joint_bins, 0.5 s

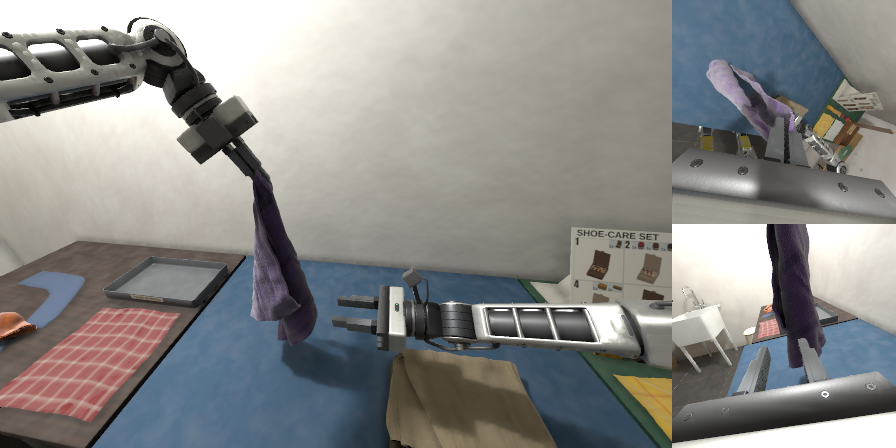R joints 77 50 -111 105 -144 -24 31, 443 -25 1021, 25 96 -12, 97 -25 2, 39. L joints 121 33 -102 67 -45 82 45, 535 119 1266, 9 -52 -85, 14 -84 53, 3. Torso joints 482. Base. Head -2 28. Camera 131 -3 1383, 88 -3 -47, -4 -100 0

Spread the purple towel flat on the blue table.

169 98 101 127 141 151 134 77 127 129 128 129 128 127 128 0 130 128 128 128 128 128
